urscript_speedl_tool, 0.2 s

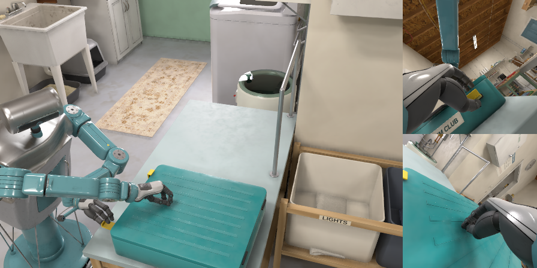R -166 978 981, 37 92 14, 85 -40 33, 0, tips 12 50 120, 24 47 125, 3 55 126. L -368 1023 935, 72 47 -52, -38 88 27, 34, tips 15 -22 125, 21 -71 125, 4 -72 125. Base. Camera 1893, -2 57 82, 100 4 0

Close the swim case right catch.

speedl(in_tool([0.000, 0.000, 0.000, 0.00, 0.00, 0.00]), a=5) # right
rq_move(255) # right
set_thumb([-0.003, -0.008, 0.005]) # right
set_index([0.002, 0.007, 0.004]) # right
set_middle([0.000, 0.000, 0.000]) # right
speedl(in_tool([0.003, -0.020, -0.016, 0.00, 0.00, 0.00]), a=5) # left
rq_move(167) # left
set_thumb([0.001, 0.003, -0.005]) # left
set_index([0.000, 0.000, 0.000]) # left
set_middle([0.000, 0.000, 0.000]) # left
set_base([0.000, 0.000, 0.00])
